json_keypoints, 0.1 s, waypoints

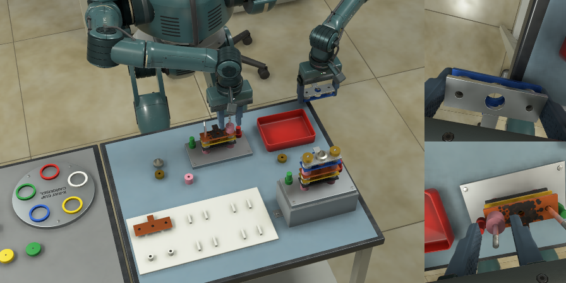R 437 18 104, 1 0 -100, 2 -100 0, 35. L 333 310 25, 0 0 -100, 1 -100 0, 93. Base. Camera 1688 -330 1454, -66 16 -74, 27 96 -3
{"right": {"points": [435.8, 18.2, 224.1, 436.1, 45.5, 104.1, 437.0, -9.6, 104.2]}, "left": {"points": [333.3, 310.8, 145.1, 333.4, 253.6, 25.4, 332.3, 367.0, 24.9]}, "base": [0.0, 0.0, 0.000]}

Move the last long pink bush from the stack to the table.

{"right": {"points": [435.8, 16.9, 210.6, 436.0, 44.5, 90.6, 437.1, -10.5, 90.6]}, "left": {"points": [332.5, 310.2, 145.8, 332.4, 258.0, 26.0, 331.6, 361.4, 25.6]}}
